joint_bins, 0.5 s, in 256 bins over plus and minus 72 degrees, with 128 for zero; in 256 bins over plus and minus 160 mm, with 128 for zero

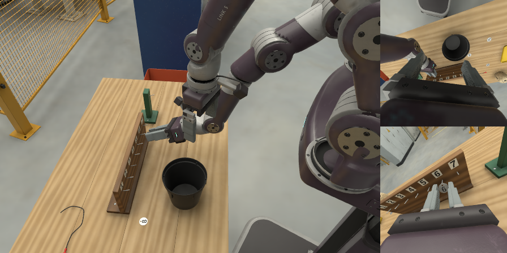R joints -35 73 41 46 11 -47 -164, 583 141 96, 82 41 -39, 30 -90 -32, 24. L joints -3 16 19 119 0 27 3, 377 173 285, 0 0 -100, 0 100 0, 94. Torso joints 889. Camera 138 608 782, 37 -59 -71, -85 -53 0

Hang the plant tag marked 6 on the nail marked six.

128 130 126 126 128 130 128 53 128 128 128 128 128 128 128 255 128
